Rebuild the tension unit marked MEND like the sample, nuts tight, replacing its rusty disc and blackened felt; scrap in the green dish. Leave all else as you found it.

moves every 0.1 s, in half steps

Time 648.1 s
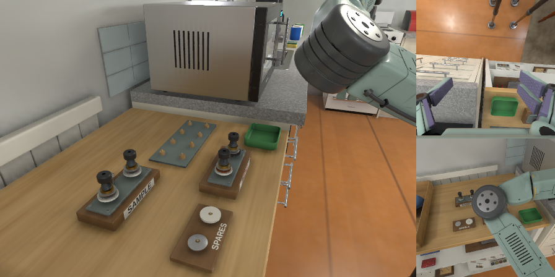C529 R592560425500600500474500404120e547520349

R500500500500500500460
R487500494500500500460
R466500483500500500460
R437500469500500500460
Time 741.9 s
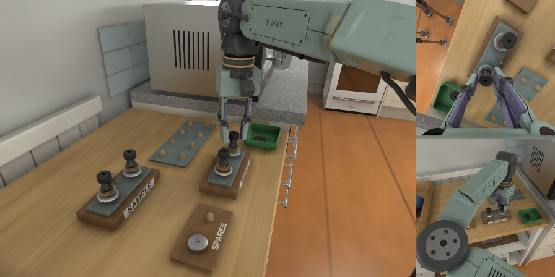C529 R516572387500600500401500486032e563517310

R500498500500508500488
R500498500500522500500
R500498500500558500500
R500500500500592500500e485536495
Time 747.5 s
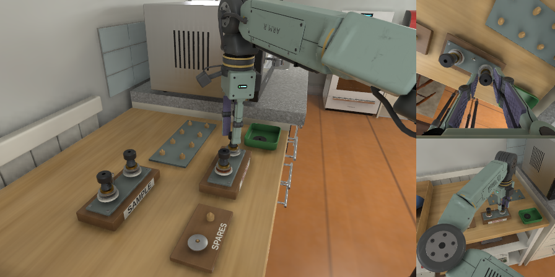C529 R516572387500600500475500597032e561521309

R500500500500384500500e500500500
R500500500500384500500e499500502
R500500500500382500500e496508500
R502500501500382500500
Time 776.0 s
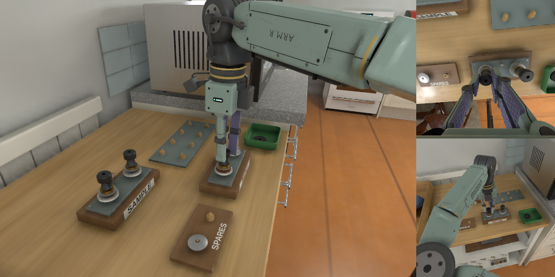C529 R510572368500600500542499591024e568521300

R500498500500386500500
R500498500500384500500e498504499
R500498500500386500500e500500500
R500498500500384500500e497504501
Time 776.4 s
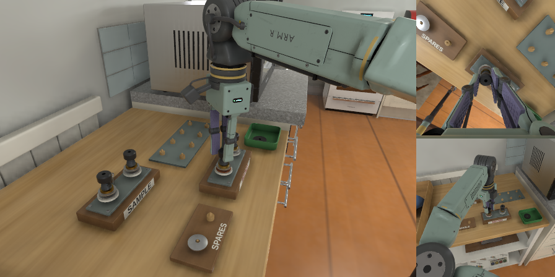C529 R510572368500600501454499589024e568522300

R500498500500382500500e499498502
R500498500500382500500e501494503
R500498500500386500500e499500502
R500498500500384500500
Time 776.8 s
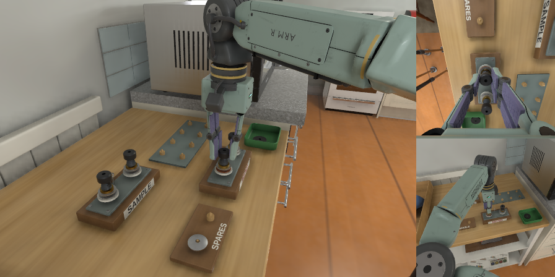C529 R510572368500600500404500526024e568521300

R500498500500384500500e505478507
R500498500498392499500
R500498500498428499500
hold
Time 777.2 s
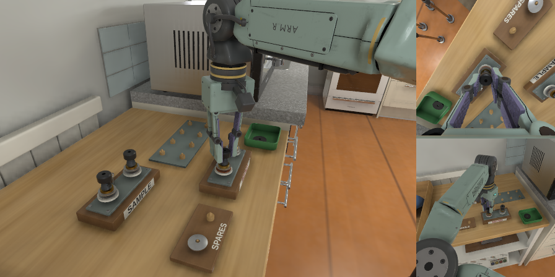C529 R510572368500600500406500466024e570516301

R500498500500496500500
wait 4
R500496500
hold
hold
R500496500500546500510
R500496500500592500508
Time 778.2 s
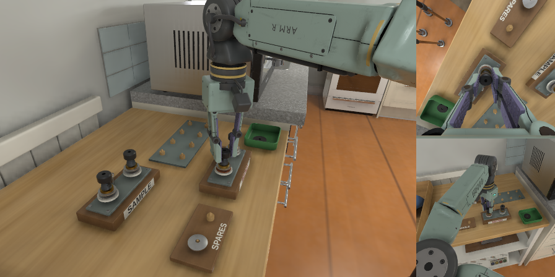C529 R510572368500600500401500485026e570517301

R500496500500616500500
R500500500500618500500
R498502499500618500500e486542493
R501502498500618500500
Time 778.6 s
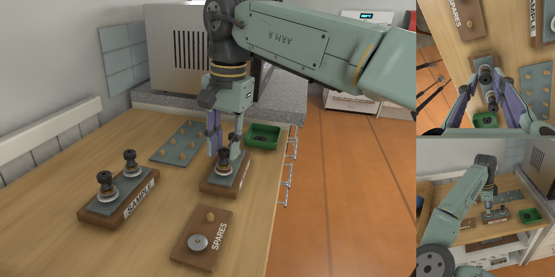C529 R510571368500600500416500555032e567524299

R501502498500616500500
R500500500500616500500
R500500500500618500500e493514501
R498500499500616500500e499498502
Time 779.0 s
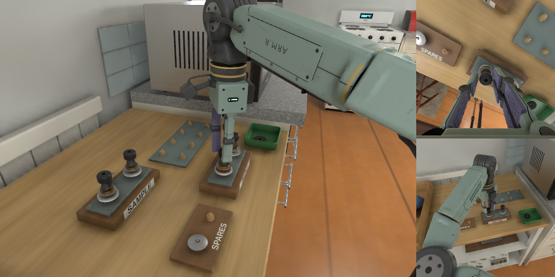C529 R510572368500600501494499600032e565530299

R500500500500618500500
R500500500500616500500e502494501
R499500502500618500500
R500498500499618502500
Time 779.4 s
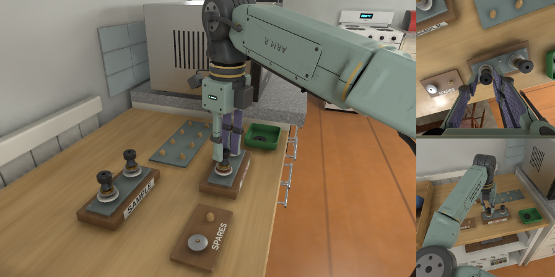C529 R509571368500600500561499579032e565530299

R500500500500618500500e500500500
R500502500500620500500e502492501
R500500500500618500500e499498502
R499500502500616500500e502496501
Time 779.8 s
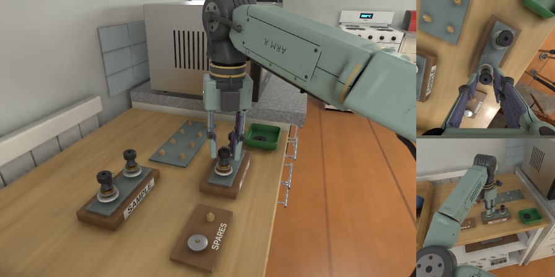C529 R510572368500600500600500498032e565530299

R499500502500616500500
R500500500500618500500e503494499
R500500500500618500500e502492501
R500500500500616500500
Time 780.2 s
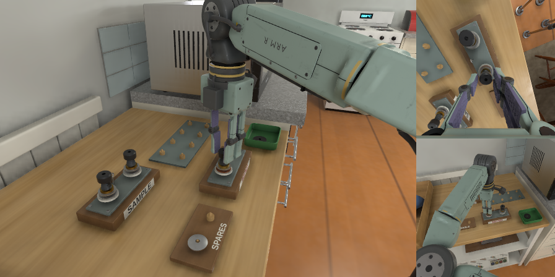C529 R509571368500600500566500425032e565529299

R502500501500618500500e497504501
R500500500500618500500e500498500
R500498500500616500500
R500500500500610500500
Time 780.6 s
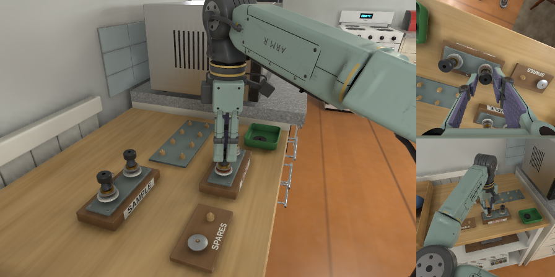C529 R510571368500600500490500401032e564530299

R500502500500572500500
hold
R500500500500504500500
R500500500
R500500500500498500488
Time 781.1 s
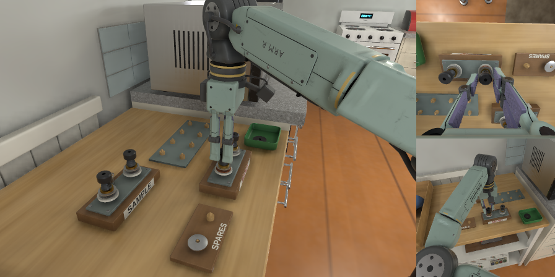C529 R509572368500600500468500405032e563533299

R500502500500492500500e504488500
R500502500500480500500e509476500
R500502500500444500500
R500500500500408500500
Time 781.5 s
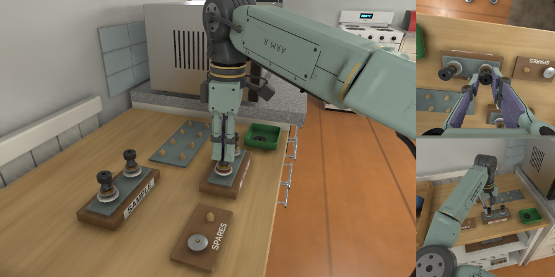C529 R510572368500600500485500401024e565529299

R500500500500388500500
R500500500500386500500
R500500500500386500500
R500500500500384500500
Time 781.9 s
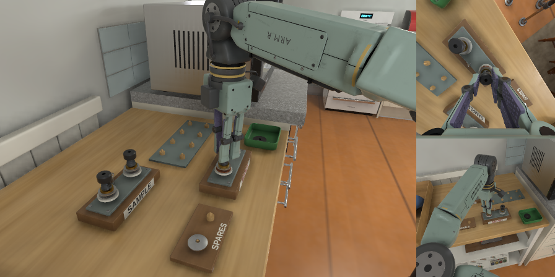C529 R509572368500600500560500420024e567523300

R500500500500382500500
R500500500500382500500e500500500
R500500500500386500500
R500500500500386500500e499508497
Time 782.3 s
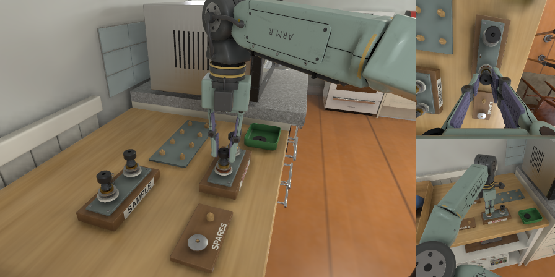C529 R509572368500600500599500489024e568521300

R500500500500384500500e501502498
R500500500500382500500e501500498
R500500500502386501500e501500498
R500500500502386501500e503496499
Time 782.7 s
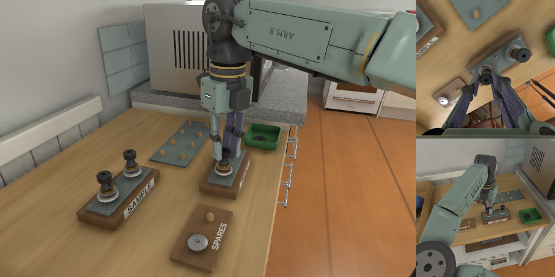C529 R510572368500600500575500566024e568521300

R500500500500386500500e499506497
R500500500500382500500e500500500
R500500500500384500500e496510498
R500500500500384500500e500500500
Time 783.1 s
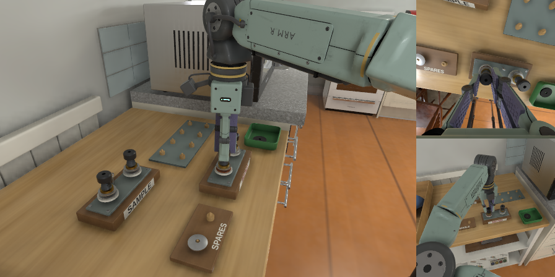C529 R510572368500600500503500600024e568521300

R499500502500386500500e501502498
R500500500500384500500e500500500
R500500500500384500500e502496501
R500500500500384500500e500500500
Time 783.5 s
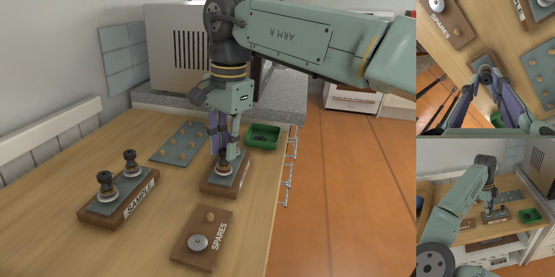C529 R510572368500600500438500578024e568521300

R498500499500382500500e502494501
R498500499500384500500e499498502
R498500499499384502500e499498502
R498500499500392500500
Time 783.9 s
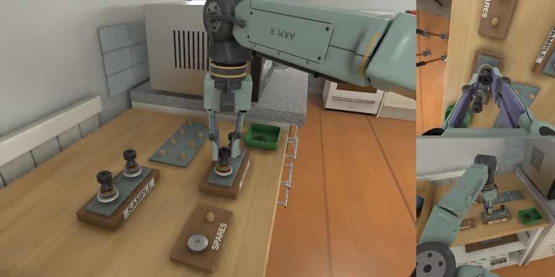C529 R510572368500600500400500498024e568521300

R498500499500430500500
R498500499500472500500
hold
hold
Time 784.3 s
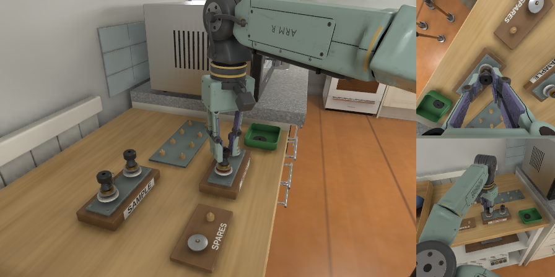C529 R510572368500600500406500467024e569519300

R498500499497546501510
R498500499497594501508
R501500498500620500500
R501500498501616498500e486542493
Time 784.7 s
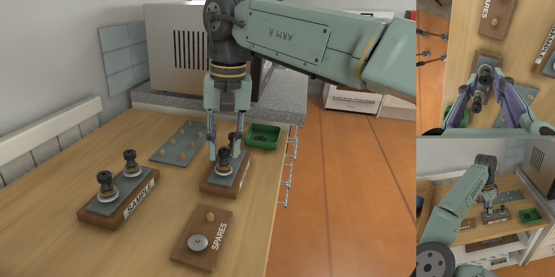C529 R509572368500600500400500507032e567523300

R500500500500618500500
R499500502500618500500
R500500500500616500500
R500500500500618500500e498506499
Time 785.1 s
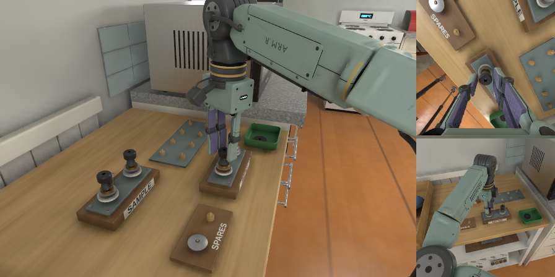C529 R510571368500600500446500584032e565530299

R500502500499620502500
R500500500499620502500e500500500
R500500500500616500500e502494501
R498500499500618500500
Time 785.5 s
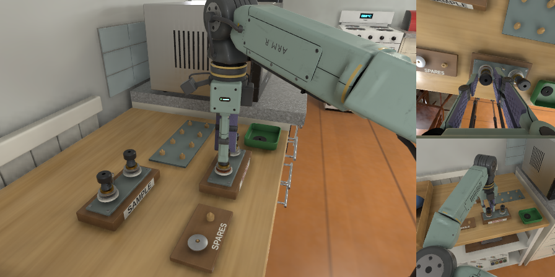C529 R509572368500600500527500596032e565530299

R500500500500618500500e502496501
R500500500500620500500e501494503
R500498500500620500500
R500500500500618500500e497502501
